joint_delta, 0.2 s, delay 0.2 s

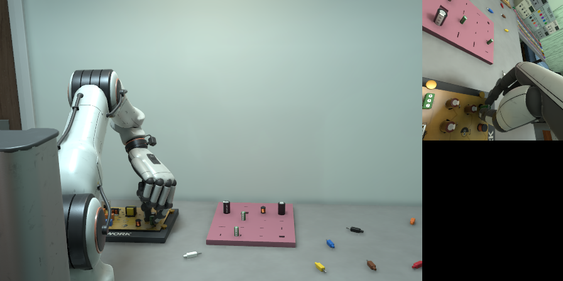R joints -8 53 61 -59 118 83, 661 20 59, -20 19 -96, -45 -89 -8, 0, tips 32 50 177, 30 79 176, 8 57 91, -14 53 83, -30 54 77. Torso joints 487. Base. Camera -658 -344 593, 96 14 -23, 13 -99 -3

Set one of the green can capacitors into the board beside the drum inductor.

R500500503504495503500t501507498i499495499m500500500r499500500l501500500 B500500500
